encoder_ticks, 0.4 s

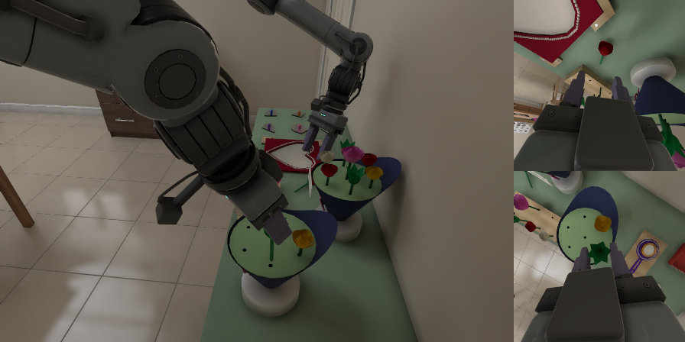R joints 78 35 -111 97 -37 -12 84, 496 -77 250, 21 38 -90, 88 -47 1, 39. L joints 38 41 -51 49 -77 -8 144, 430 364 117, -17 -35 -92, 88 -47 2, 51. Torso joints 645. Base. Camera 620 -358 559, -38 72 -58, 88 47 0
2940,2443,781,3156,1628,1916,2999,39,2477,2513,1470,2609,1172,1958,3690,51,645,0,0,2048

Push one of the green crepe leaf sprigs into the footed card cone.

2941,2444,781,3154,1626,1921,3000,36,2600,2380,1228,2288,1243,2136,3587,51,645,0,0,2048
